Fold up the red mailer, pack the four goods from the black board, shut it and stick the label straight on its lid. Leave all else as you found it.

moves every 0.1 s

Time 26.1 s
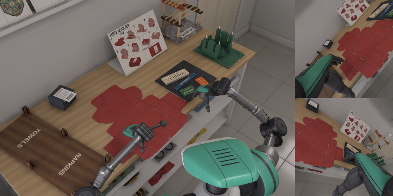C546 R573777519500600500450500587096t515488623i521606624m504606625r487607622l472604602e652776475 L492785463500600499549500413096t515512623i521394624m504394625r487393622l472396602e450765382

hold
R500496499e501496499 L500496499
R501488499e503486497 L501489499e504503503
R501478498501500501500e504475495 L501479498501500500500e507502504
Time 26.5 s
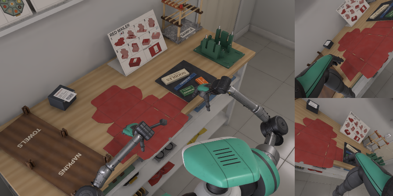C546 R573774519500600500450500587096t515488623i521606624m504606625r487607622l472604602e653774475 L492782463500600500549500413096t515512623i521394624m504394625r487393622l472396602e450765382

R501473498e503471495 L501474498e509498505
R501473499e500473496 L500473499e509493504
R500478500e500476496 L500478500e509491503
R499481500e500476496 L500481501e508489501
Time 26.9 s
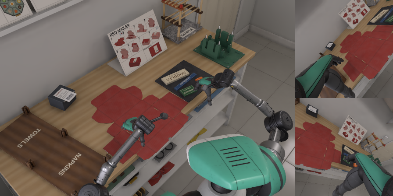C546 R573763518499600500450499587096t515488623i521606624m504606625r487607622l472604602e653762473 L492771463500600500549500413096t515512623i521394624m504394625r487393622l472396602e454762384

R500482500e501477496 L500482501e508490501
R500482501e501478496 L500483500e508491500
R500484501e501477496 L499484500e509492501
R499487501500500499500e502478495 L499488500499500500500e509495500
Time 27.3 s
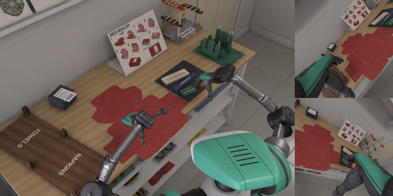C546 R573756518499600500450499587096t515488623i521606624m504606625r487607622l472604602e654753471 L492764463500600500549500413096t515512623i521394624m504394625r487393622l472396602e457759384

R500495501e502486496 Le509502501
L500500501
hold
hold
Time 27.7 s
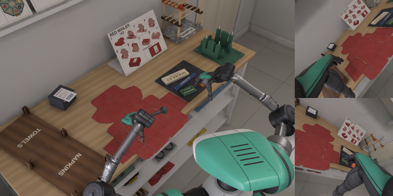C546 R573756519500600500450500587096t515488623i521606624m504606625r487607622l472604602e654749470 L492764463500600499549499413096t515512623i521394624m504394625r487393622l472396602e460759384

hold
hold
B503497504
B510491512
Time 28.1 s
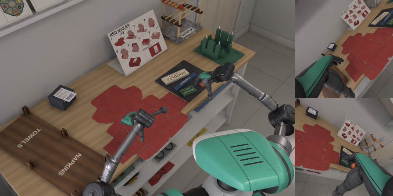C546 R572755519500600501449499586096t515488623i521606624m504606625r487607622l472604602e654749471 L492763463500600500550500413096t515512623i521394624m504394625r487393622l472396602e460759384

B519485522
R500503505499500500500 B526479531
B531474537
B535471542
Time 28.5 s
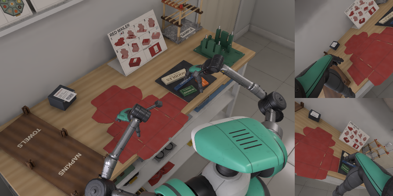C546 R560756533500600500442500581096t515488623i521606624m504606625r487607622l472604602e647749490 L486764470500600499558500418096t515512623i521394624m504394625r487393622l472396602e461759387

B538470545
B538470545
R499499500 B536471543
B532474539
